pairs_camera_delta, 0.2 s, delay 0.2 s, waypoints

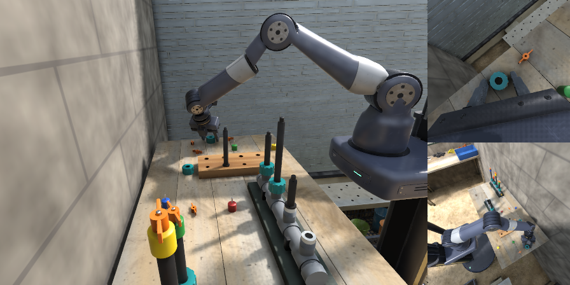R -14 -21 1016, 22 55 81, 94 9 -32, 52. Base. Camera 401, -4 -92 -39

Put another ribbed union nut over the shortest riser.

position x=+0 y=+4 z=+2 rotation rx=-0.5 ry=+0.1 rz=-0.2 | base forward=+0 left=+0 turn_left=+0.0
